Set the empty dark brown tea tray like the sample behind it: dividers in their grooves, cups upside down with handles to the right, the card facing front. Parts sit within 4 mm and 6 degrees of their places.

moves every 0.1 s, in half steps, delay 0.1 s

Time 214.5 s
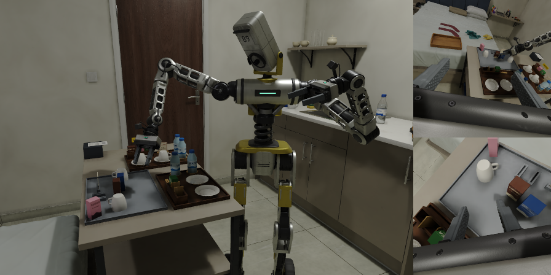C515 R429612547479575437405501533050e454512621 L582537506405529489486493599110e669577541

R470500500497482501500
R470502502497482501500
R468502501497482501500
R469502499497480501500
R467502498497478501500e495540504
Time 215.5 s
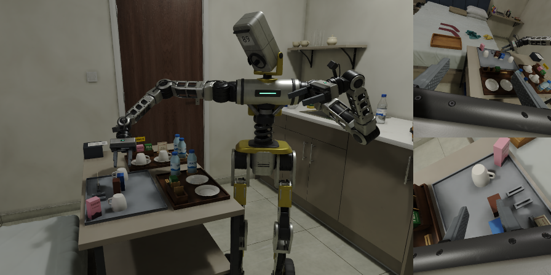C515 R407616548513570430401502483050e449541624 L582537506405529489486493599110e669577541

R462548503497480501500
R477538501498488504500
R488516501
hold
R499500502500502500500
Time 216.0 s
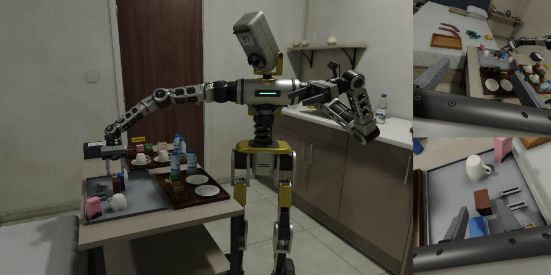C515 R402623548520569431404500472050e448548610 L582537506405529489486493599110e669577541

hold
hold
R501512494
R504528484
R508538477
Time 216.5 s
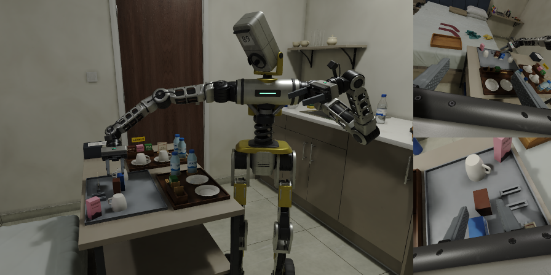C515 R402625546520569431404500473050e448550607 L582537506405529489486493599110e669577541

R509538475
R507532474
R506526476
R504516484
hold
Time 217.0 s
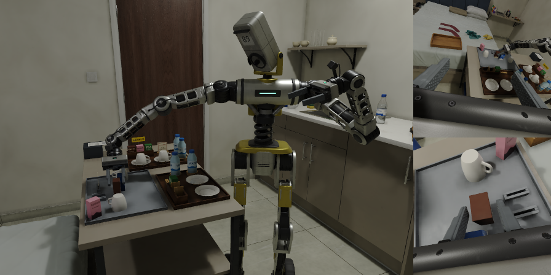C515 R404633540520569431404500473050e450557600 L582537506405529489486492599110e669577541

hold
R500500500500502500477
hold
R500500500500500500500
hold
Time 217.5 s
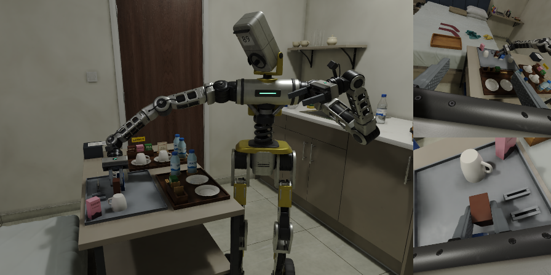C515 R404633540519569431404500474029e450556600 L582537506405529489486493599110e669577541

hold
hold
R503476499
R511454497
R531438494500498500500
R554436488
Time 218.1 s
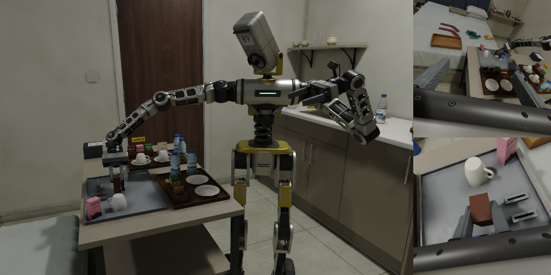C515 R407625539520569431404500473029e448547608 L582537506405529489486493599110e669577541

R571444481500496500500
R587458476
R596466474500496500500
R597468475500494500500
R597470475
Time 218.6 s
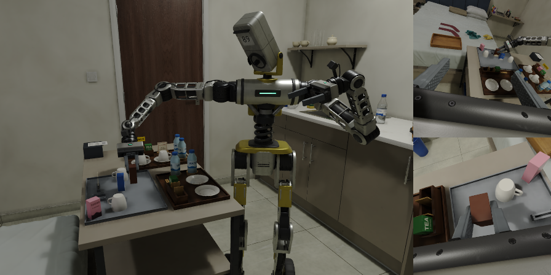C515 R430613533521570431405500470029e449540626 L582537506405529489486492599110e669577541

R597474475499496497500e504492522
R597474475499494497500e504496514
R597474475e502494505
R597476475500496500500
R597480475500496500500
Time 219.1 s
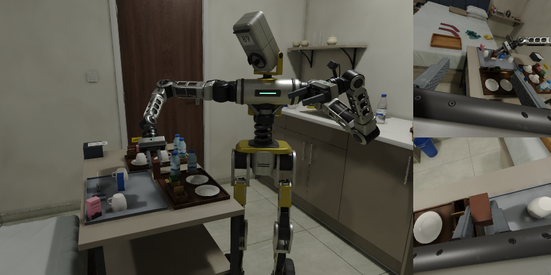C515 R456606526524569432406500467029e450538629 L582537506405529489486493599110e669576541

R593494475500496500500
R585510477501496498500
R562528485
R537538490
R518528496
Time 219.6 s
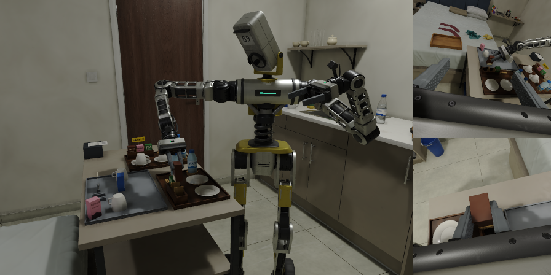C515 R475610521526569433407501464029e449539621 L582537506405529489486493599110e670576541

hold
hold
hold
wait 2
R497500501
R496500500
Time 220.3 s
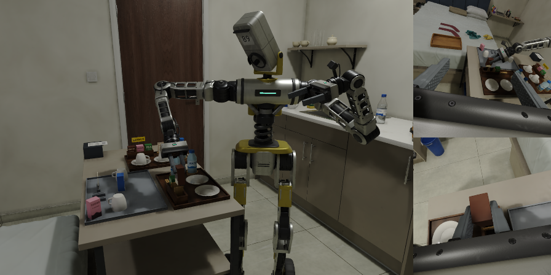C515 R476612521526569433407501464029e448540621 L582537506405529489486493599110e670576541

hold
hold
hold
R501514498
R501528498
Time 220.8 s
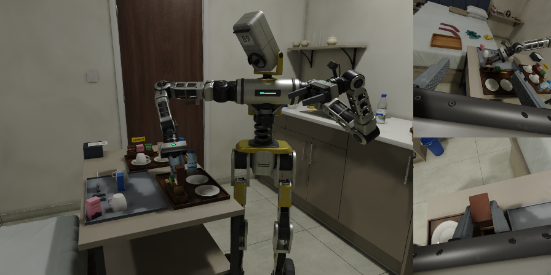C515 R475612521526569433407501464029e448540620 L582537506405529489486493599110e670576541

R500538500
R500538500
R500540500
R500542500
R499546502
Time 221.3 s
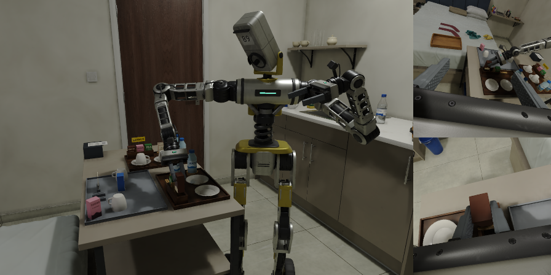C515 R475621521526569433407501464029e448543616 L582537506405529489486493599110e670576541

R500548500
R500540500
R500526500
R499514502
hold
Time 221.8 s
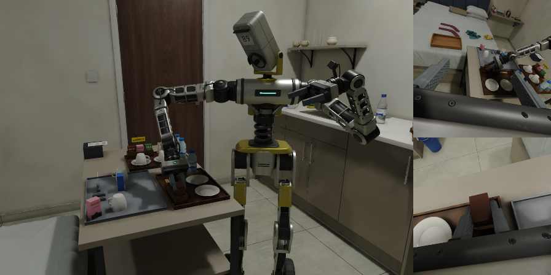C515 R475632521526569433407500464029e448547611 L582537506405529489486493599110e670576541

hold
hold
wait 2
R501498498
hold
hold
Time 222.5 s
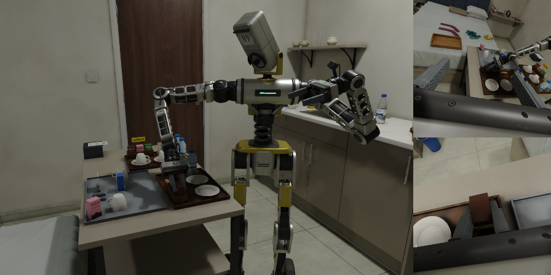C515 R475632521526569433407500464029e448547611 L582537506405529489486493599110e670576541

hold
R502500501500500500516
hold
hold
hold
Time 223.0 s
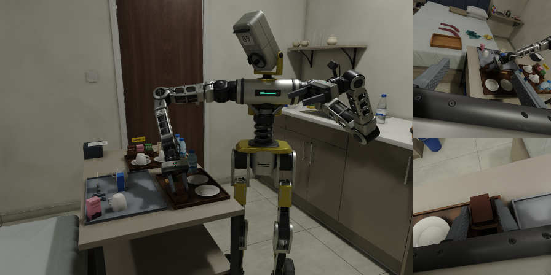C515 R475632521526569433407501464045e448547611 L582537506405529489486493599110e670576541

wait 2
R493478517
R484454534
R474432540504504502500
R462424537508510502500
R441444548513520505500e513460568
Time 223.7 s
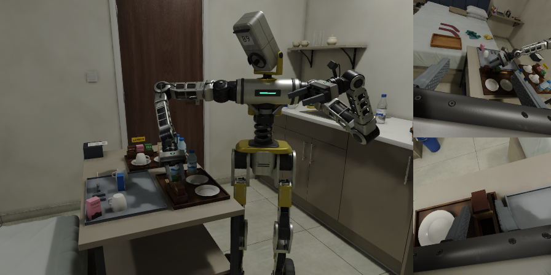C515 R471621528524571434406500467045e448541620 L582537506405529489486493599110e669576541

R420472561518526505507
R410492568520528504500
R406502570520528504510
R406506570520528501500
R407506573520528501510
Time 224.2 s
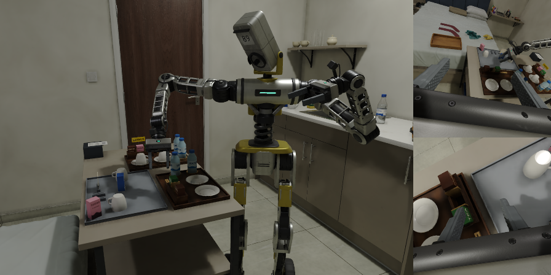C515 R446616547504583444400501493062e453530636 L582537506405529489486493599110e670576541

R407506573521528500500
R407504573521528500508
R407504573522528498500e507496513
R409506574522528498500e503500506
R410508572520528497500e497506496
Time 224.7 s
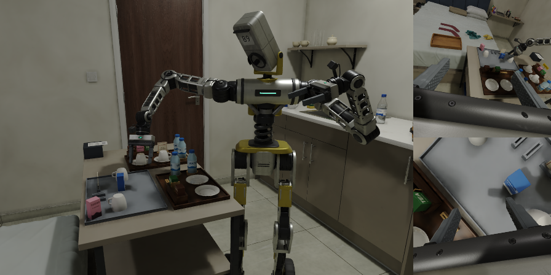C515 R421617567493592462402501520080e455528640 L582537506405529489486493599110e670577541

R411512573521528495500e493506487
R415522570519528494500e488518480
R420532566519526494500
R440544549514518496500
R463548532508510498500
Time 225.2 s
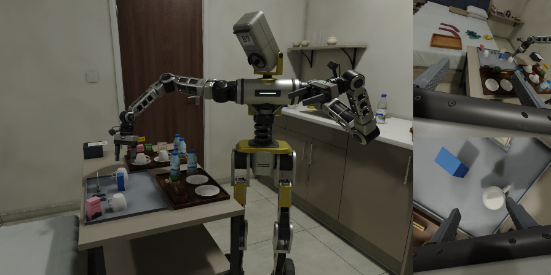C515 R400624585492598480409501542080e452532634 L582537506405529489486493599110e669577541

R481532515
hold
hold
hold
R499520497500502500500
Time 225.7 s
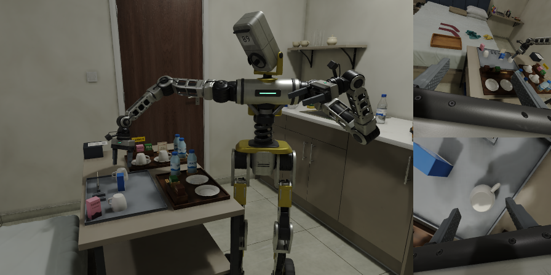C515 R397628587492598481410501544080e451534631 L582537506405529489486493599110e670577541

R498542495500504500500
R498550492
R498546492
R498540495
R497532496
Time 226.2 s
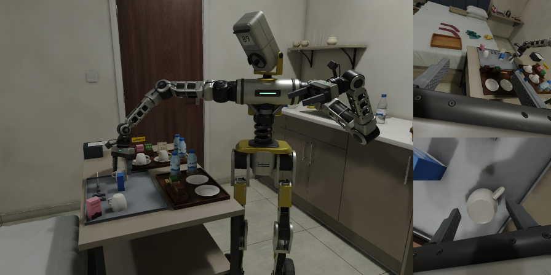C515 R397639585491598481411501545080e449539625 L582537506405529489486493599110e669577541

R497518496
hold
R500500500500502500500
R500500500500502500471
R500500500
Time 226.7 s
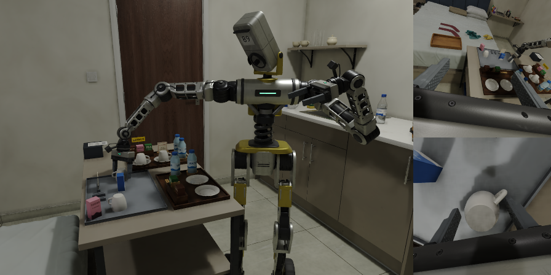C515 R396642585491598481411501546080e449541622 L582537506405529489486493599110e669577541

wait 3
R500500500500500500494
hold
hold
R506478497500502500500
R516456495500506500500
R539440487500516500500
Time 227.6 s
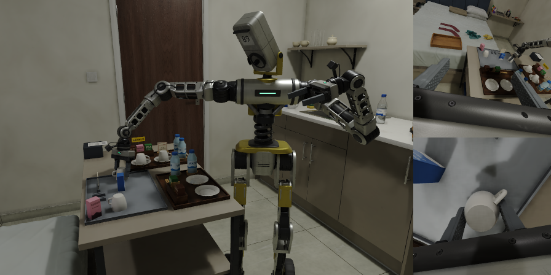C515 R398638584491598482412501548057e449538626 L582537506405529489486493599110e669577541

R561438476500524500500
R576446468500528500500
R585460464500532500500e513468527
R592470463500532500500
R593474461498532499500
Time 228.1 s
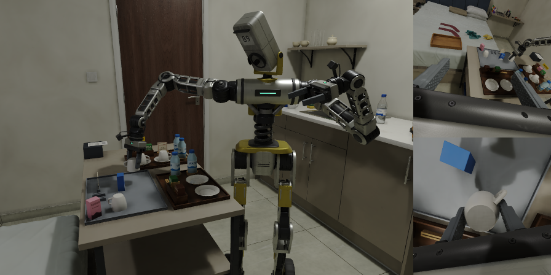C515 R419625575485598485427500569057e453528635 L582537506405529489486493599110e669576541

R594478464499532497500
R593478461501532498500
R592478463501534498500
R594480464498534499500
R595482462498532499500
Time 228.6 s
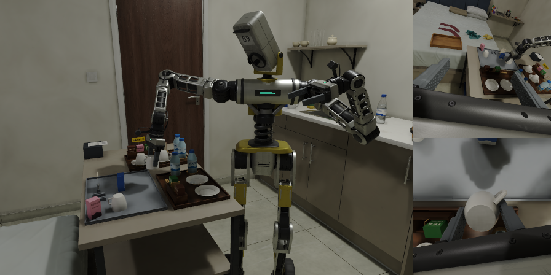C515 R441619566482598489448500586057e453527634 L582537506405529489486493599110e670576541

R595484462501532498500
R595488462501534498500
R595492462500534500500
R595496462500532500500
R595500462500532500500
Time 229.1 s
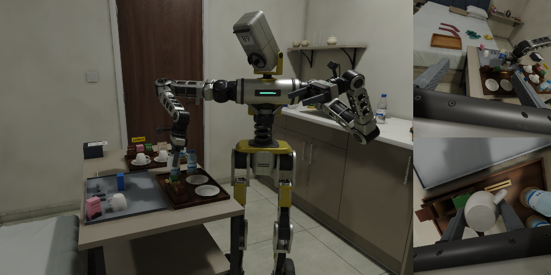C515 R470616555480598496479500598057e448540618 L582537506405529489486493599110e670576541

R597504463499534497500
R597510463499532497500e510562401
R594518464500532500500
R587528465500530500500
R569546473501522498500
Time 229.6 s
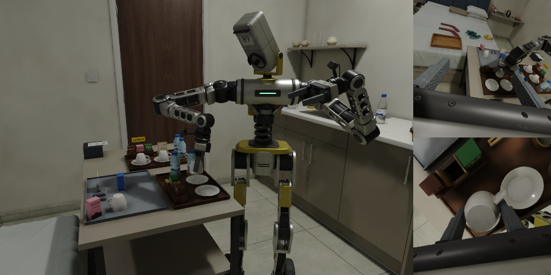C515 R495620545479598501508500600057e452557591 L582537506405529489486492599110e670577541

R548560482501514498500
R527560492500508500500
R514552496498504499500
R505530498498502499500
R501510498
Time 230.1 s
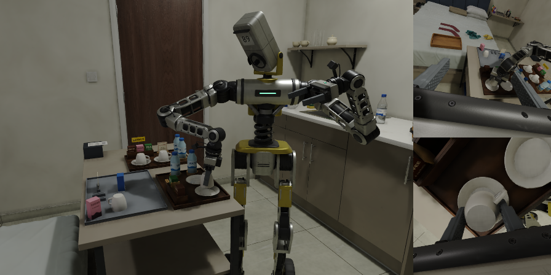C515 R502633542480598503516500599057e457566584 L582537506405529489486493599110e669577541

hold
hold
R499516502
R499532502
R500532500
